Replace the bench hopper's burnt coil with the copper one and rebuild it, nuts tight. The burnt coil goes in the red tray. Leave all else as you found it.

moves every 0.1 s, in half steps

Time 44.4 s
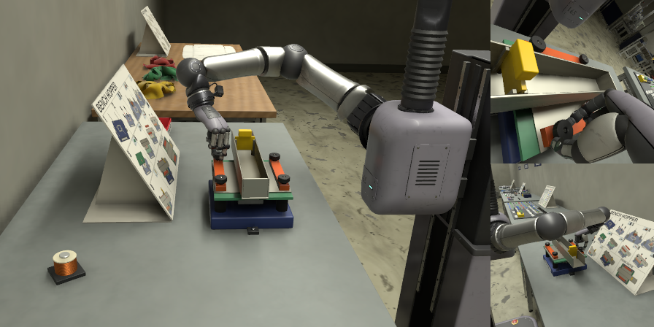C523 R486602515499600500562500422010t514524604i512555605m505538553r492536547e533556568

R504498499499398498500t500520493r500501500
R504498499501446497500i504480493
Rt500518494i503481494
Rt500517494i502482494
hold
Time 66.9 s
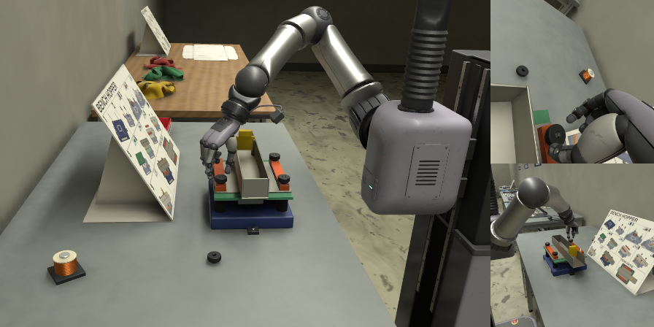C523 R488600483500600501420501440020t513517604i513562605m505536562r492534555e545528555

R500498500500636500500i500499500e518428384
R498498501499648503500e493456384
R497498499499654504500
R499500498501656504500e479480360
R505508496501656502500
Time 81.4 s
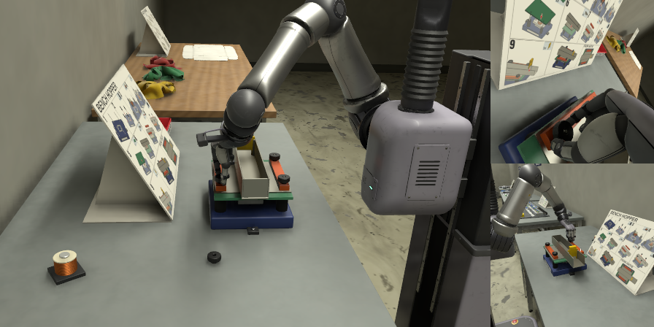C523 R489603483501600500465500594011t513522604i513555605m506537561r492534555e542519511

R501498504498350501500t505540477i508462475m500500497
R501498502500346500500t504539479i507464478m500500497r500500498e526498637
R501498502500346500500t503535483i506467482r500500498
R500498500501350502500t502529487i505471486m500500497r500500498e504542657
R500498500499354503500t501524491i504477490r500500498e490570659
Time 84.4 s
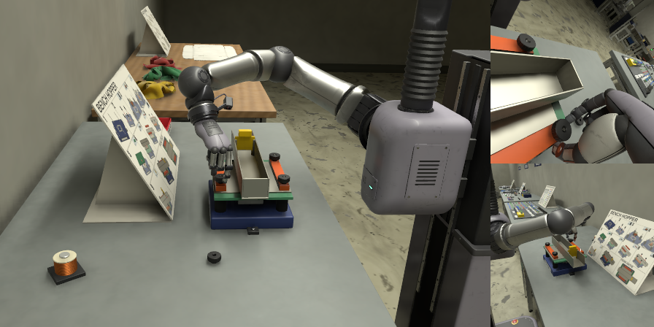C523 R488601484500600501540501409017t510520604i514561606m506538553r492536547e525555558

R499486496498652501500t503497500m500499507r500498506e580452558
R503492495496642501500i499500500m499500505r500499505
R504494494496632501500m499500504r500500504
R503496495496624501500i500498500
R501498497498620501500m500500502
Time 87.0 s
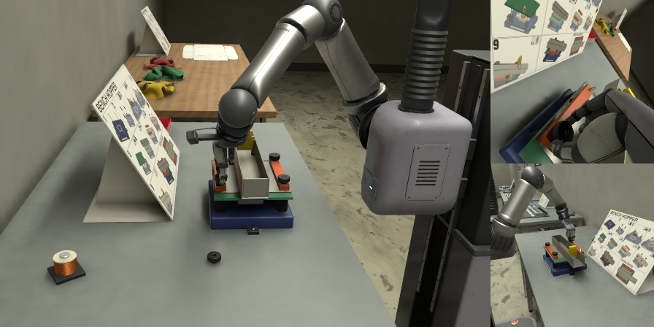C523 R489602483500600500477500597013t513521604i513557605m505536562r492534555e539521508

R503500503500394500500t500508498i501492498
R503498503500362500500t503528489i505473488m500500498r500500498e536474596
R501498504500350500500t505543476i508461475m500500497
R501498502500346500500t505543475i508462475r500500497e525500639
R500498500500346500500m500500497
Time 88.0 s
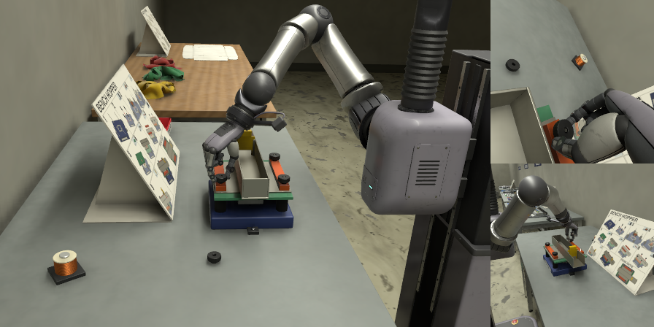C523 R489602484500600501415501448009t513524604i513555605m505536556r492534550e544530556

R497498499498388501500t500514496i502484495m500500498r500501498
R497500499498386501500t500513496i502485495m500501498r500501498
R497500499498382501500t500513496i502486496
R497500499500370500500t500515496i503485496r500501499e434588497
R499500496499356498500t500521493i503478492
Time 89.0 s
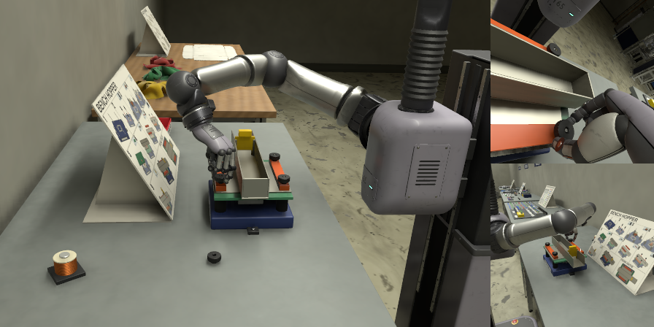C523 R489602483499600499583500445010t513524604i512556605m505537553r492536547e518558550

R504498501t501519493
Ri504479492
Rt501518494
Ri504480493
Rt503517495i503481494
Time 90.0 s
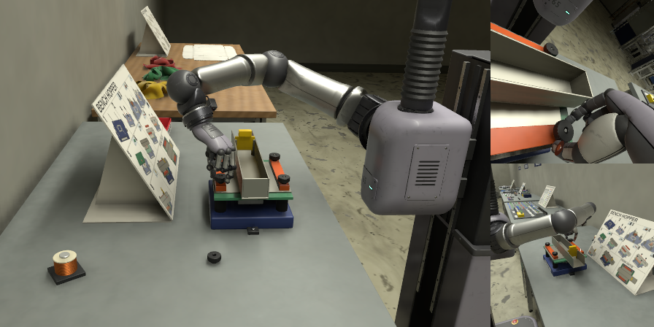C523 R489602483500600501569501428015t511521604i513559606m505537553r492536547e519558550

R495478497500650500500e575474591
R495480497498652501500t500498500e579468579
R499486496498652501500e582454563
R501492496496642501500t500498500i499500500m500499504r500499503
R503496495496632501500m500499506r500499504
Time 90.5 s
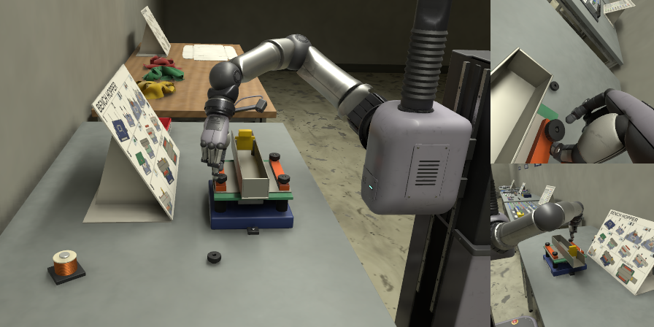C523 R488599483500600502478502402018t512518604i513561606m505537554r492536548e534549565

R503496495496624501500m500499506r500499505
R503498497496620501500t501499501m500500505r500499505
R503496497498620501500r500499504
R502498499498626501500t501500500e550384378
R500498500500638500500m500500502e515426387
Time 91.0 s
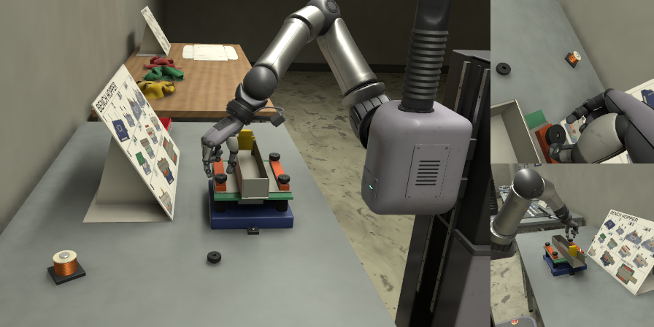C523 R488599483501600501407501463019t512517605i512561606m505536561r492534555e546525551

R498498501499648503500r500500501e489454386
R497498499499654503500
R499500498501656502500e476478358
R504508494501656502500
R509516495501654502500e463514369
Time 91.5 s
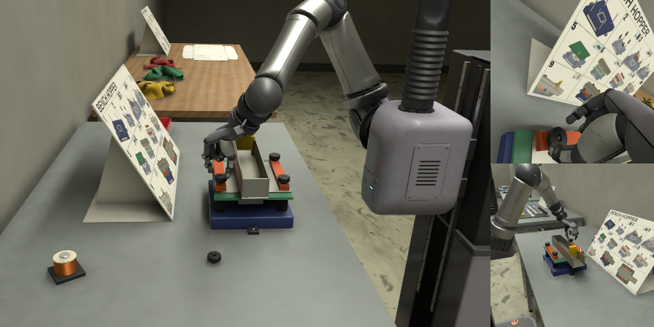C523 R488600483500600500426500567019t512517604i512561606m505536562r492534556e544518525

R509518497501654502500e458528385
R509516497502632499500e465530408
R506510498502584499500e480520439
hold
R504500499500512500500
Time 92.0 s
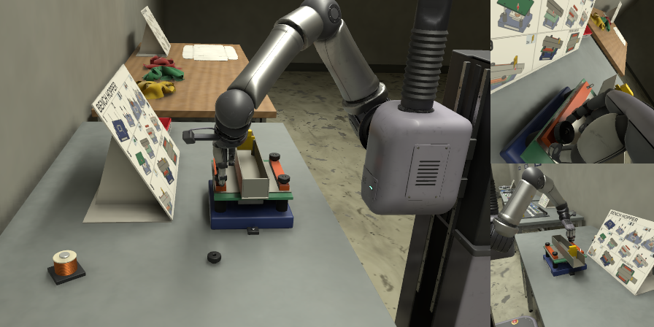C523 R489602483500600500487500599019t513517604i512561606m505536562r492534556e538522507

R502498499
hold
Rt500503500i500495500
R500498500500496500500t500504500i500494500
R500498500500492500500t500504500i500494499
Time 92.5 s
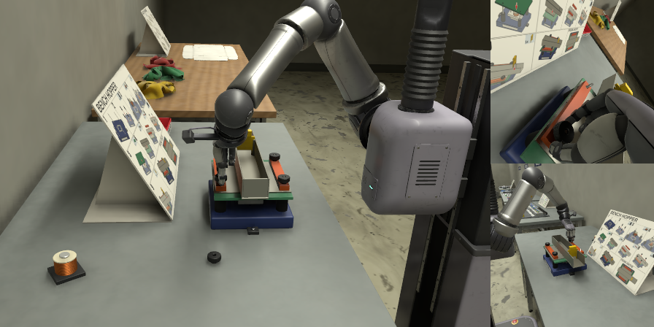C523 R489602483500600500487500599014t513520604i513557606m505536562r492534556e538522507

R502498499500486500500t500504500
R504500499500478500500t500504500i500498499
R504500501500442500500t500504499i501494499
R503498503500398500500t502522492i504476491m500500498r500500498e533474563
R503498503500364500500t504537481i508462479m500500497
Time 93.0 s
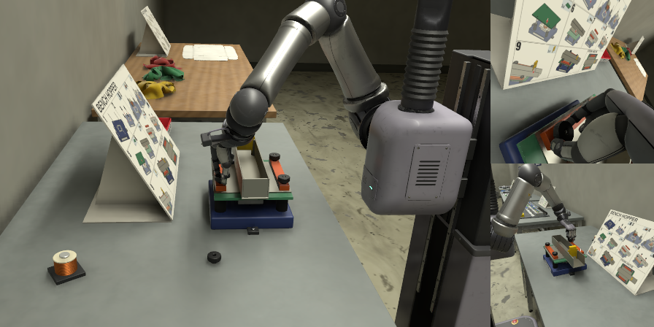C523 R489602483500600500449500586010t514522604i513554605m505536562r492534555e541519511

R501498504500350500500t505540478i509461476r500500497e533482620
R501498502500346500500t504539480i508464478m500500497
R501498502500346500500t502535483i507467482m500500497r500500498e515518653
R500498500498350501500t501529487i506472486r500500498
R500498500498356501500t499523492i504477491m500500497r500500498
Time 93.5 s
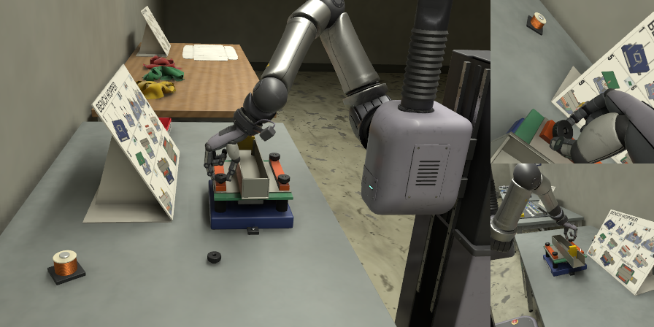C523 R489602484501600500400501495009t515523604i513554605m506536557r492534551e546519538

R500498500499366503500t498516495i503484494r500500498e484586642
R500498500499378503500t498511497i502487496m500500497r500500498
R498500501499386503500t498506498i500491497r500500498e465612604
R496500499498388501500t500507498m500501498r500501498
R496500501500386500500t500511497i502485496
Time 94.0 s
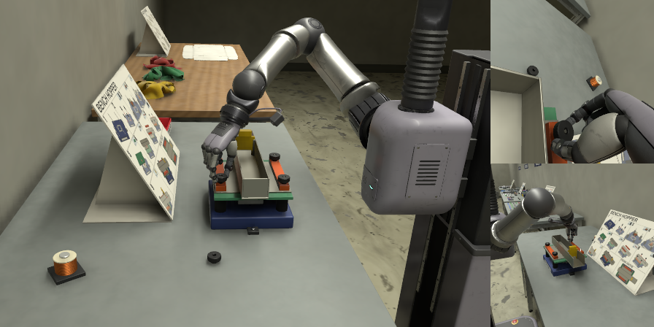C523 R489602483500600501440500420011t513522604i513555605m506537554r492534548e541538563

R496498499499382498500t501519494i504479493
R497500499499370498500t501527490i505472488r500501499
R499500498497358499500i505471487
R501500496497348497500t501525491i503473488e420556442
R501500496497344497500t500522492i504475490m500501499r500501499
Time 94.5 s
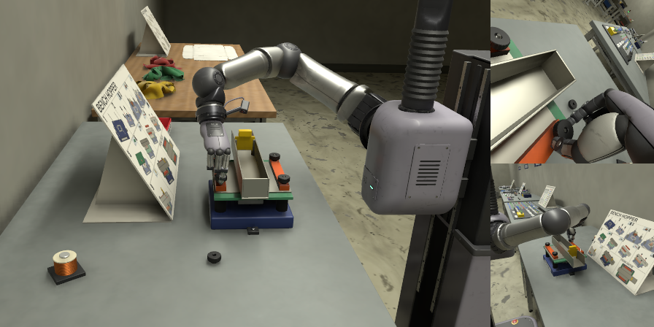C523 R489602483499600501533502406010t514524604i512555605m506537553r492536547e528554562

R502500499499344496500t499519493i504478491
R504498501499354496500t499515495i504481494
R504498501499398496500t498512496i503484495
Rt499510497i502486496
R503500501t501509498
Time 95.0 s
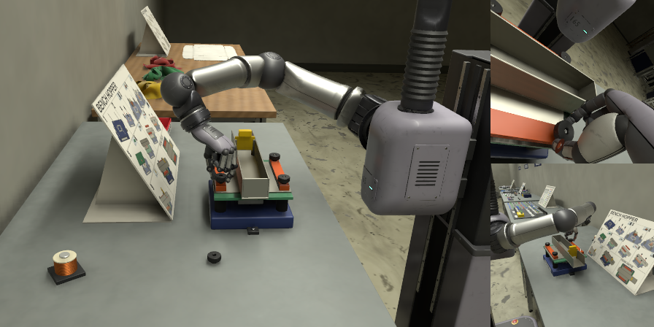C523 R489602483500600499590500455011t512523604i513556605m506538552r492536546e516558546

Rt501512497i502484495
hold
Ri503485496
R500498500500506500500t501506499i501493498
R500498500500516500500t500499500i499500500
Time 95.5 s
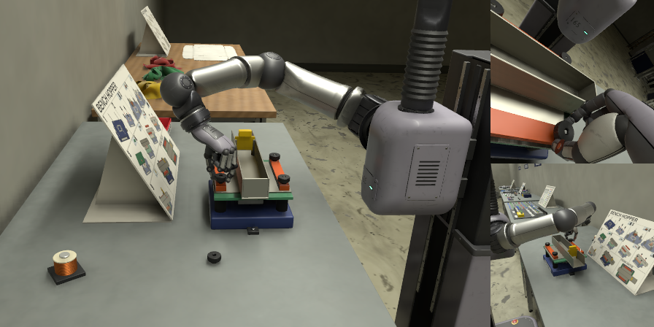C523 R489602483500600500589499455012t512523604i513556606m506538552r492536546e516558545

R500496500501550502500t500498500i499502500e517502539
R497492499501594502500t500497500i500502500
R496484499500630500500t500496500i500503500
R495478497500648500500t500496500i500504499m500499503r500499502
R495480497497652499500t501497500m500499505r500498505
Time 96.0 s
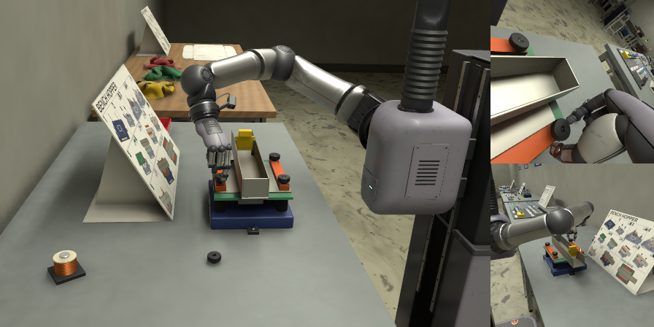C523 R488600483499600502534502406019t511518604i512561605m506537554r492536547e524555558

R499486496498650501500r500498506e580454562
R501492496496644501500m500500505r500498505e576442538
R503494495496634501500i500499500m500500505r500499504e568424509
R503496495496626501500r500500503
R503496497496620501500m500500503e565374434
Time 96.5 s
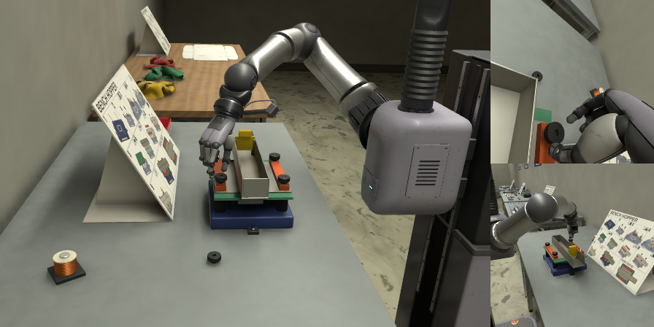C523 R488599483500600501439501421019t512517604i512562605m506537561r492534555e539542564

R503498497498620501500
R502498499498624501500e553380379
R500498500500636500500e518424389
R498498501499646503500e489456390
R496498499499654503500
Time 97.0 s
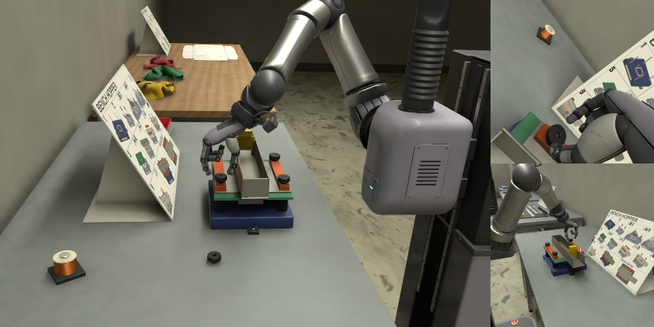C523 R488599483501600500400501503019t512517604i512562605m506537562r492534555e547521543

R499500498501656502500e477476360
R505506496501656502500
R509514495503654501500e466510366
R509518497503654501500e459528383
R509516497502636499500e464532404
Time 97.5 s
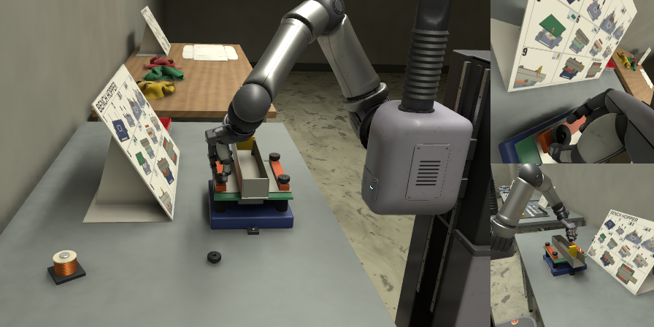C523 R489601483500600500450500587019t512517604i512562605m506537562r492534555e541519515

R508510497500590500500e479522437
R505504496
hold
R500500500500502500500
hold
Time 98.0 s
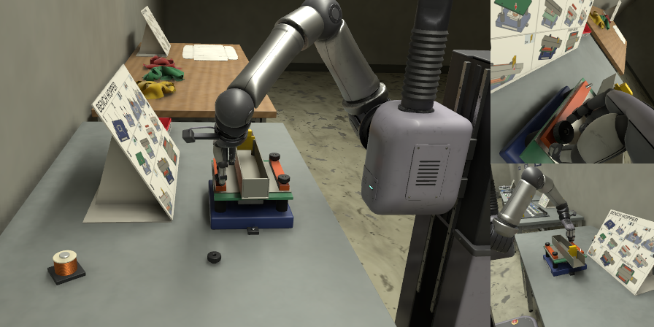C523 R489602483500600500487500599019t512517604i512562605m506537562r492534555e538522507

Rt500502500i500499500
Rt500504500i500496500
R502498499t500504500
Rt500504500i500496500
Rt500504500i500496500
Rt500501500i500498500
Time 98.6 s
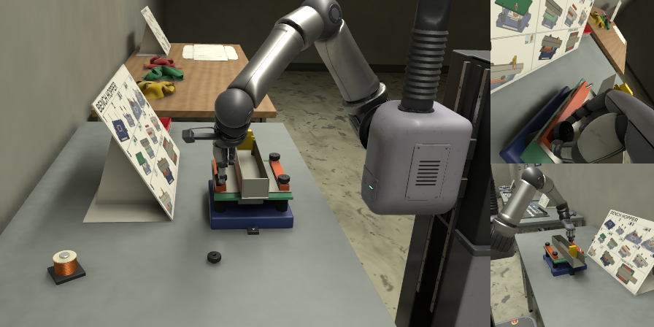C523 R489602483500600500487500599013t512522604i512557605m506537562r492534555e538522507

Rt501516496i502485496m500500499r500500499
Rt504534484i506467484m500500497r500500498
Rt507544472i509459472
Rt506541476i508462475m500500497r500500498
Rt505539479i508463478m500500497r500500498
Rt504535482i507465481r500500498
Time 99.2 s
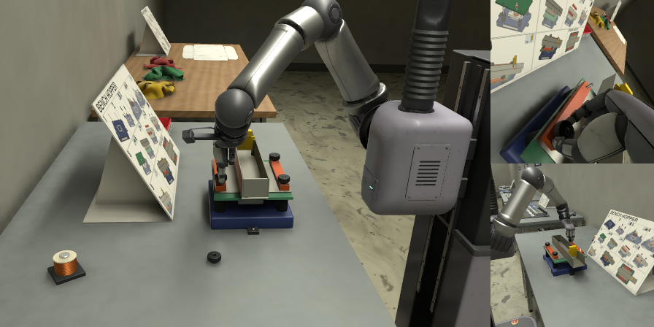C523 R489602483500600500487500599009t513525604i513555605m506537559r492534553e538522507

Rt504531485i506469485m500500497r500500498
Rt503526490i505475490r500500498
Rt502520493i504480493m500500498r500500498
R500498500500496500500t501514496i503486496m500500498r500500498
R503498501500482500500t501511497i502489497m500500498r500501498
R503500501500464500500
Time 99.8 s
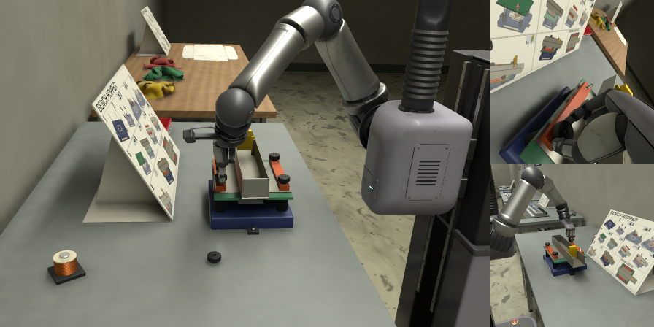C523 R489602483500600500484500599010t513523604i514556605m506537554r492534549e538522507

R503500501500444500500t501517495i501484495m500501499r500501499
R503498501500428500500t502522492i503480492r500501499e523480543
R503498501500418500500t502525490i504477490
R503498501500414500500i504477491
R503498501500412500500t502529488i505474489e520486567
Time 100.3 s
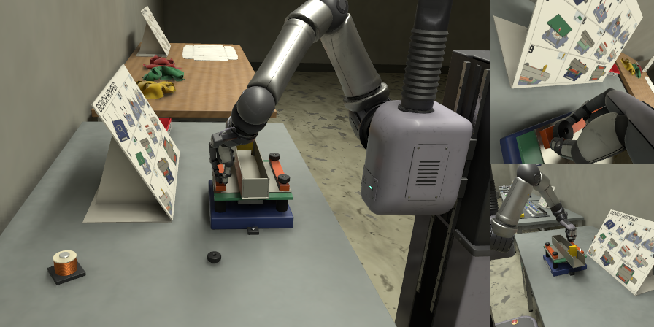C523 R489602483500600500439500579010t514523604i513555605m506538553r492536547e543518515

R501498502500412500500t502530487i505473488
R501498502500412500500t501528488i505474488
R501500502500414500500t500526490i504476490e511506585
R501500502500414500500t500523492i504478492
R500500500498414501500t499521492i502479492
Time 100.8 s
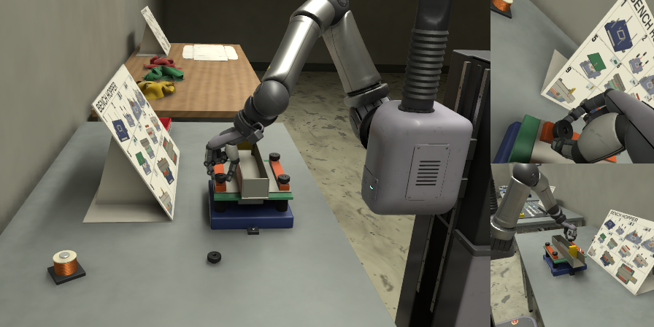C523 R489602484500600501404500528010t512524604i517555605m506538553r492536547e546517531

R500500500498414501500t502522492
R500500500500414500500t503521493i501480492e497536594
R499500503500412500500t502519494i503481494
R499500503500412500500t501518494i503483494
R498500501500414500500t500517494
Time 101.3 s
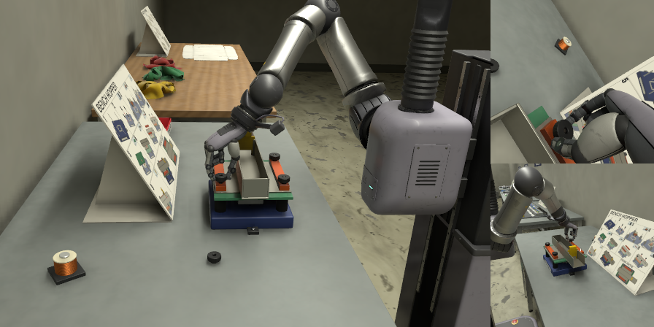C523 R489602483500600500406500466010t514524604i513556605m506538553r492536547e545525550

R497500499500414500500t500516495i502483495e478574581
R497500499498414501500t500518494i503481493
R497500499498414501500t500522492i503477491
R497500499498414501500
R497500499500414500500t501523492
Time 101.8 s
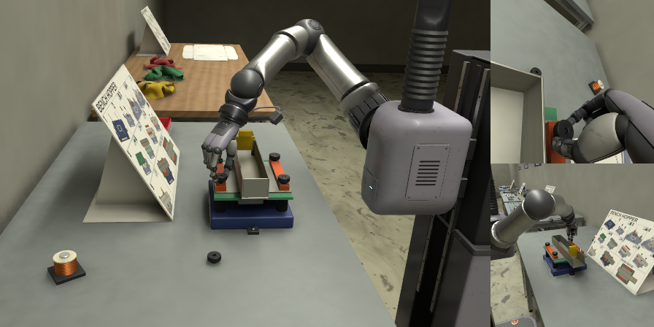C523 R489602483499600500444500417010t514524604i512555605m506538553r492536547e540541564

R497500499500412500500t500522492
R497500499499412498500
R499500498499412498500t500521493i504479493
R499500498499412498500
R499500496499412498500t500519494i503480493e449536468
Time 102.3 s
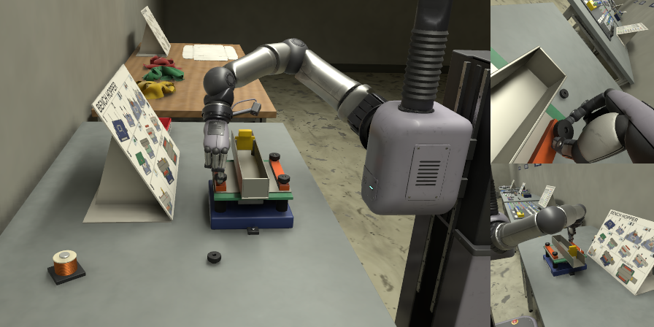C523 R489602483499600500497500400010t513524604i514556605m506538553r492536547e531552564

R501500496499412498500i501480493
R503500497499412498500t501516495i501481493
R504498499500424500500t501515495i502482494
R501494497500450500500t501514496i503484495
R501492497t501514496i503485495
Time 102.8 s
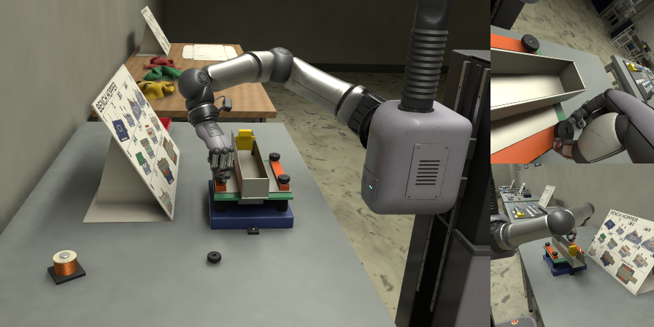C523 R489602483499600500556500417010t512524604i512556605m506538553r492536547e522557556

R501492497
Rt501515496i502484495
Rt502518494i502482494
Rt502520493i502480493
Ri503481493
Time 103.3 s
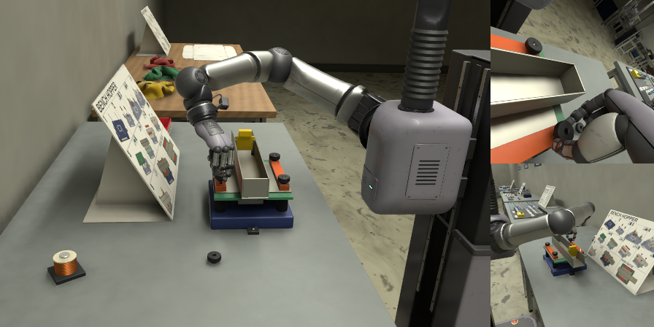C523 R489601483500600500559500419010t512524604i512556605m506538553r492536547e522556555

Rt502519494
hold
hold
R503498497t503520493i502480493
hold
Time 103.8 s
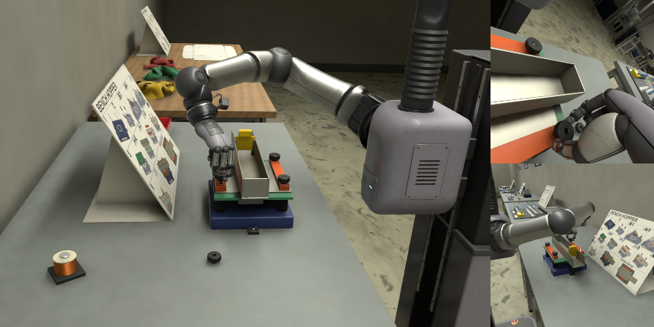C523 R489601483500600500559500419010t512524604i514556605m506538553r492536547e522556555

hold
hold
R501486497500502500500t503519494i503481494
R501474497500508500500
R501470497500520500500t503517494i503482494
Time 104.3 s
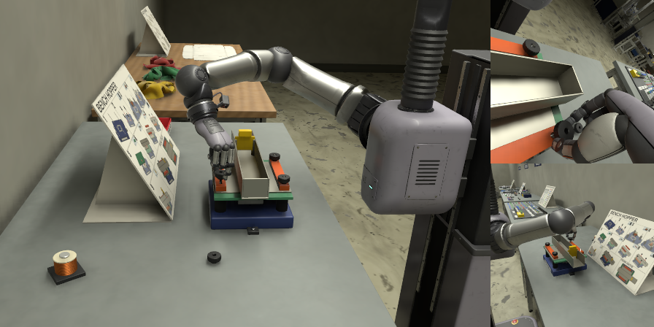C523 R489599483500600500558500418010t513524604i513556605m506538553r492536547e522556555

R501474497500534500500t502516495i502484494
R502480499500542500500t502514496i502485495
R502482499500546500500
R501484497500548500500t502517495i503483495
R501484497500550500500t502519494i503481494
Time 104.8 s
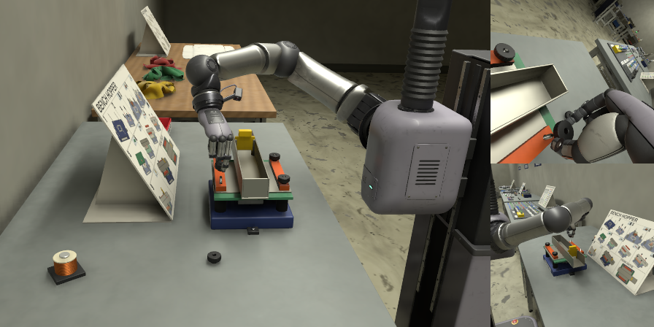C523 R489595483500600500536500407011t513523604i513556605m506538553r492536547e527552560

R501484497500550500500i503481493e527490525
R501484497500548500500
R503484497500548500500t502518494i502483494
R503486495500548500500
R502488493500548500500t502519494i501482494
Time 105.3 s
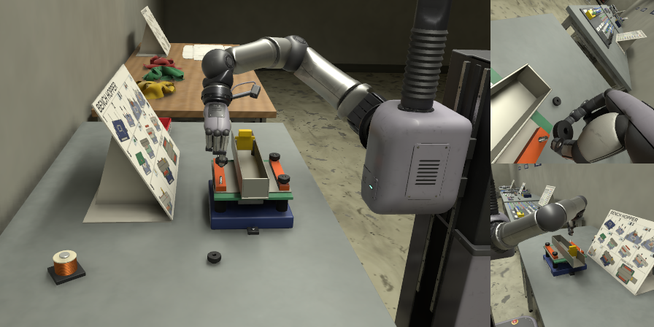C523 R489592483500600500497500400011t513523604i514555605m506538553r492536547e533549564

R501488489500548500500
R500490468500548500500
R501490445500550500500t502518494i503483494
R500494424500550500500t502516495i503484495
R501498413500550500500t502515496i503485496
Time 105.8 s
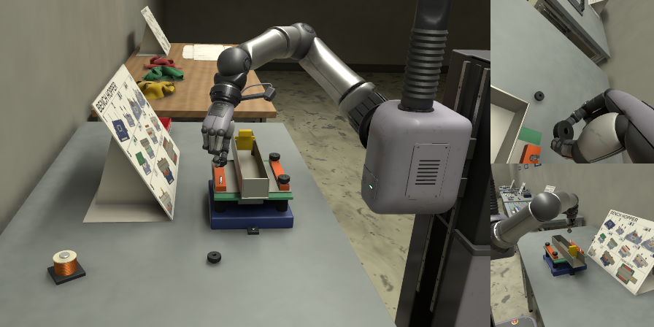C523 R489590475500600500462500407011t513523604i513555605m506538553r492536547e536540560

R501502407500548500500t501514496i502486496e501426407
R502504405499548503500e506424392
R500504405499548503500t501513496
R500502405498550501500t501512497i502488496
R500502405500550500500
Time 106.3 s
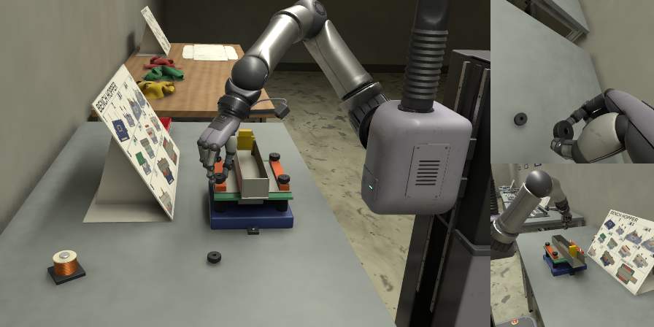C523 R489591456500600500433500426011t513523604i513556605m506538553r492536547e537524537

R500504405500550500500
R501508409500550500500t501515496i502486496
R501514413498548501500t502520493i503482493
R499526422499546503500t502522493i503480493e530500374
R501544432499540503500e513516392
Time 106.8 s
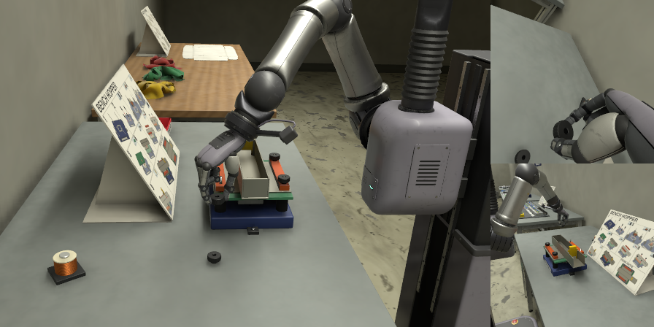C523 R489593438500600500411500454010t513523604i514555605m506538553r492536547e544518508

R501576447501528502500t502523491i503478491e487532416
R501606464500514500500t502522492e464544436
R499620479t502521493i501479492e449550456
R501618491t505523491i499476489e446552470
R503596497t507526489i500473488e450548483
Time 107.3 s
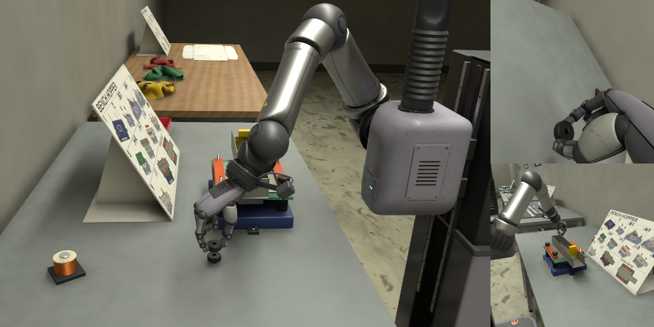C523 R489613430500600501406500465010t511524604i513555605m506538553r492536547e537527494

R504574499t506524491i504477491e457542491
R502556499t503521493i503480493e462536500
R500544500t502519494i502482494e465532503
R500530500t501517495i502483495e476522504
Rt500514496i502485496e486512503
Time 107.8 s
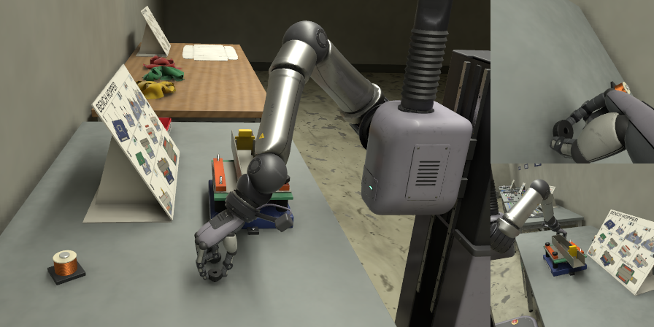C523 R489626430500600500406500465010t515524605i513556605m506538553r492536547e529534494

Rt500512496i501487496
Rt500511497i501489497
Rt500509498i502491498
Rt500511497i502490497
Rt500513496i502487496
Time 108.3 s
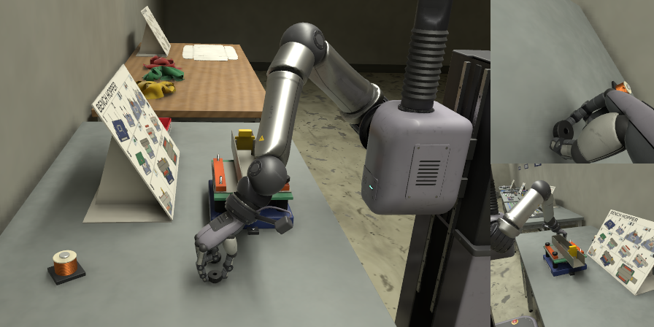C523 R489627430500600500406500465011t514523605i513556605m506538553r492536547e529535494

Rt500510497i501490497
Rt500503499i500497499
Rt500499500i500501500
Rt500498500i500502500
Rt500497500i500503500
Rt500496500i500504500
Rt500494500i500506500m500499504r500499503
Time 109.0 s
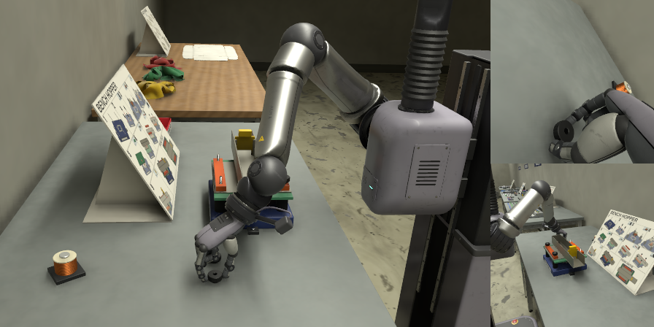C523 R489627430500600500406500465016t514519604i512559605m506538553r492536547e529535494

Rm500500505r500498505
Rt499497500m500500505r500498506
Rm499500505r500499505
R502496499500502500500
R502480499500506500500m500499503
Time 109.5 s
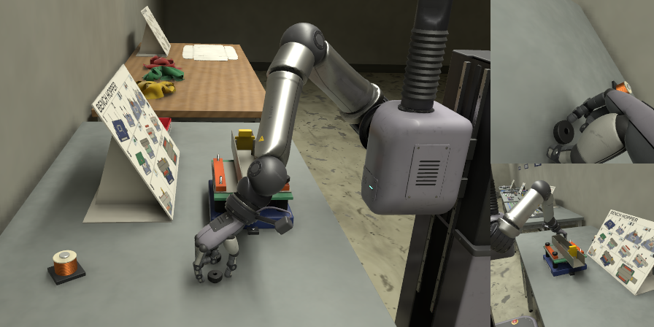C523 R489627430500600500406500465023t513515604i512564605m505537560r492533554e529535494

R502458499500514500500r500500501
R500430500500522500500
R499406503500530500500m500500501
R501390504500536500500e528466520
R503384508500540500500e528466520
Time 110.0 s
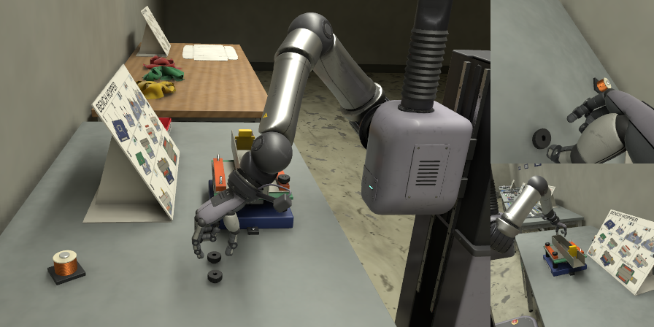C523 R489615430500600500402500478023t513515604i512564605m505536562r492533555e533529496

R500390519500542500500e528468520
R499404534500542500500e528470522
R496426558500542500500e527470531
R494448578500542500500e525472538
R492470595502542499500e521472546
